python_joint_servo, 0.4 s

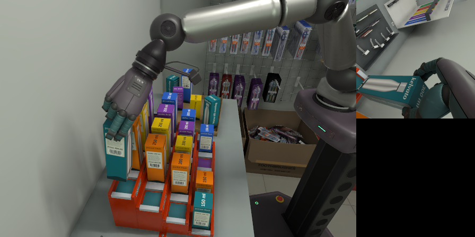R joints -18 48 -23 54 47 46 -96, 781 138 379, 47 -26 -84, 36 93 -9, 47, tips 16 14 124, 24 76 125, 7 76 125, -10 42 56, -22 41 51. Torso joints 798. Base. Camera 731 596 721, -16 -80 -59, -98 18 1
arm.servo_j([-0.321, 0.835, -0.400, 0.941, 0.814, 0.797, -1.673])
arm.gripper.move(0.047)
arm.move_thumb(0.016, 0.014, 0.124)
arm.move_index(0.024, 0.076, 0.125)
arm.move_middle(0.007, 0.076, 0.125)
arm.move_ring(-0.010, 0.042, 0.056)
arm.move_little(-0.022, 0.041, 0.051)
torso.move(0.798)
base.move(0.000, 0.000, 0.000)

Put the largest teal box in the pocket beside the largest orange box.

arm.servo_j([-0.305, 0.847, -0.348, 1.025, 0.841, 0.708, -1.757])
arm.gripper.move(0.032)
arm.move_thumb(0.016, 0.033, 0.121)
arm.move_index(0.023, 0.067, 0.123)
arm.move_middle(0.006, 0.065, 0.122)
arm.move_ring(-0.011, 0.042, 0.056)
arm.move_little(-0.021, 0.041, 0.051)
